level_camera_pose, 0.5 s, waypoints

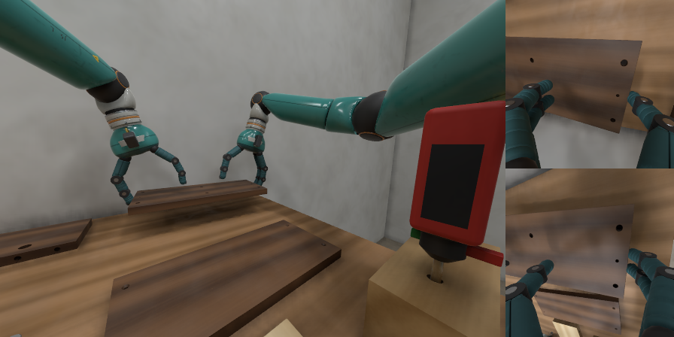R -33 101 499, -27 95 -15, 85 30 44, 101, tips 0 -60 145, 12 59 147, -12 59 147. L -232 102 397, 27 95 15, -84 31 -44, 101, tips 0 60 145, 12 -58 147, -12 -58 147. Base. Camera 196, 0 14 99, 100 0 0
R492525375473595485585530544101t500500500i500500500m500500500 L442525349527595515416531456101t500500500i500500500m500500500 B500500500

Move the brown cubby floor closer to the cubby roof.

R490525374472595485584532544087i500488501m500488501 L444525349528595515416532456088t500483502 B494484500
